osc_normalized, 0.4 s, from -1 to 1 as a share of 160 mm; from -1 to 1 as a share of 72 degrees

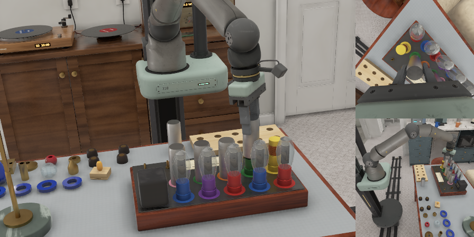R 720 120 180, 6 6 -100, 77 -64 0, 42. Base. Camera 1767 -186 675, -91 11 -39, 15 99 -7

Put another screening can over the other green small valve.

[0.001, 0.000, -0.242, 0.000, 0.000, 0.000, 0.31, 0.000, 0.000, 0.000]
